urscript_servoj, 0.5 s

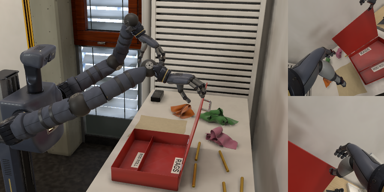R joints 114 -2 -84 30 -122 56 -141, 803 -31 1229, 53 0 -85, 85 0 53, 49, tips 15 15 124, 21 79 125, 4 79 125, -12 80 122, -28 82 109. L joints 117 37 -54 72 72 -115 28, 542 281 1271, 0 0 -100, -100 0 0, 96, tips 15 12 123, 21 -106 124, 4 -106 125, -13 -107 122, -28 -104 102. Torso joints 575. Base. Camera 913 -1312 1747, -23 90 -38, 97 25 0
servoj([1.9969, -0.0380, -1.4634, 0.5196, -2.1223, 0.9823, -2.4560]) # right
rq_move(124) # right
set_thumb([0.015, 0.015, 0.124]) # right
set_index([0.021, 0.079, 0.125]) # right
set_middle([0.004, 0.079, 0.125]) # right
set_ring([-0.012, 0.080, 0.122]) # right
set_little([-0.028, 0.082, 0.109]) # right
servoj([2.0448, 0.6543, -0.9498, 1.2591, 1.2568, -2.0090, 0.4922]) # left
rq_move(0) # left
set_thumb([0.015, 0.012, 0.123]) # left
set_index([0.021, -0.106, 0.124]) # left
set_middle([0.004, -0.106, 0.125]) # left
set_ring([-0.013, -0.107, 0.122]) # left
set_little([-0.028, -0.104, 0.102]) # left
set_torso([0.575])
set_base([0.000, 0.000, 0.0000])

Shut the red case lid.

servoj([1.9691, -0.0614, -1.4719, 0.4708, -2.1300, 0.9376, -2.4658]) # right
rq_move(123) # right
set_thumb([0.015, 0.014, 0.124]) # right
set_index([0.021, 0.079, 0.126]) # right
set_middle([0.004, 0.080, 0.125]) # right
set_ring([-0.012, 0.079, 0.122]) # right
servoj([2.0448, 0.6537, -0.9500, 1.2579, 1.2566, -2.0087, 0.4918]) # left
set_base([0.000, 0.000, 0.0001])
